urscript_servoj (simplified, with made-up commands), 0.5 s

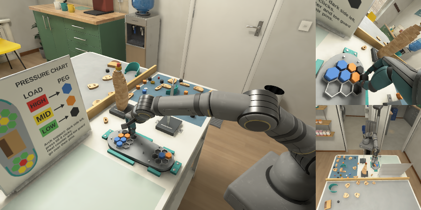R joints -59 52 -31 68 -6 40 55, 554 335 45, 0 0 -100, 99 -13 0, 9, tips 14 24 104, 14 53 105, 6 37 53. Torso joints 514. Base. Camera 38 621 596, 63 -51 -58, -59 -81 7
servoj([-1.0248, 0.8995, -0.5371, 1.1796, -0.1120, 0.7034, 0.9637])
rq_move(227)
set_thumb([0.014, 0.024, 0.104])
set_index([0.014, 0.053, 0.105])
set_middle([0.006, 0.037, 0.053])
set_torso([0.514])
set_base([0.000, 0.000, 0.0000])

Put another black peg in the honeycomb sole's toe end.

servoj([-1.0221, 0.9084, -0.5358, 1.1739, -0.1109, 0.7001, 0.9660])
rq_move(255)
set_thumb([0.015, 0.034, 0.101])
set_index([0.014, 0.044, 0.102])
set_base([0.000, 0.000, -0.0006])
